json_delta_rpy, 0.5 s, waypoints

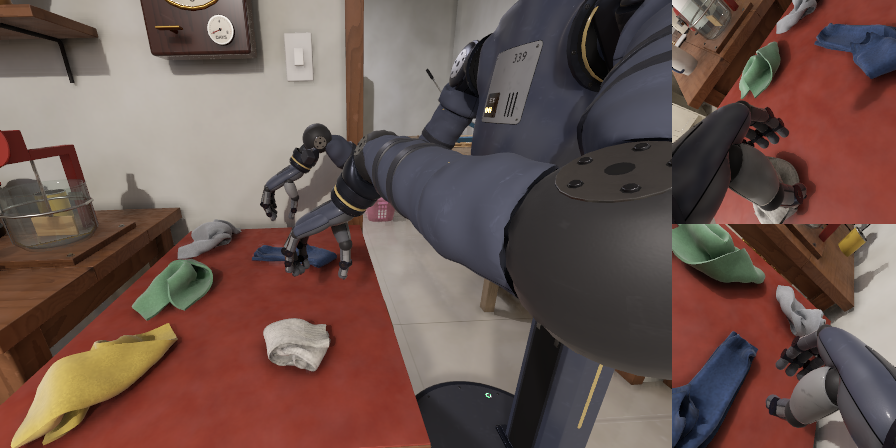R 551 -240 899, -1 -4 -100, 100 0 -1, 32, tips 15 24 124, 21 71 125, 4 70 126, -12 71 121, -28 73 110. L 437 71 903, 0 1 -100, -91 42 0, 60, tips 15 -9 124, 21 -84 125, 4 -84 125, -12 -85 122, -28 -87 109. Base. Camera 417 548 1161, -1 -94 -35, -100 2 -3

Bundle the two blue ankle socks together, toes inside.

{"right": {"position": {"x": 57.7, "y": 48.0, "z": -39.5}, "rotation": {"roll": 0.1, "pitch": 0.0, "yaw": 0.0}, "thumb": {"thumb_x": 0.6, "thumb_y": -0.2, "thumb_z": 0.1}, "middle": {"middle_x": 0.0, "middle_y": 0.1, "middle_z": 0.0}, "little": {"little_x": 0.1, "little_y": 0.2, "little_z": 0.0}}, "left": {"position": {"x": 0.1, "y": 0.1, "z": -0.1}, "rotation": {"roll": -0.4, "pitch": 0.2, "yaw": -0.4}, "grip": 0.61, "thumb": {"thumb_x": 0.1, "thumb_y": -0.6, "thumb_z": 0.0}, "index": {"index_x": -0.1, "index_y": 0.0, "index_z": 0.0}, "middle": {"middle_x": 0.0, "middle_y": -0.2, "middle_z": 0.0}, "ring": {"ring_x": 0.1, "ring_y": 0.5, "ring_z": 0.0}, "little": {"little_x": 0.1, "little_y": 0.0, "little_z": 0.0}}}
